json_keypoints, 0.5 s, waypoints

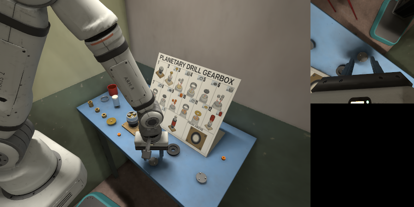R 328 -277 44, 1 -1 -100, -48 88 -1, 49. Base. Camera 35 -482 593, 66 42 -63, 51 -86 -3
{"arm": {"points": [327.5, -276.2, 163.6, 344.8, -306.9, 43.9, 311.8, -246.8, 43.3]}, "base": [0.0, 0.0, 0.000]}

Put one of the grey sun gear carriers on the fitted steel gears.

{"arm": {"points": [328.3, -274.5, 139.6, 345.4, -305.5, 19.9, 312.5, -245.3, 19.3]}, "base": [0.2, 0.0, 0.000]}
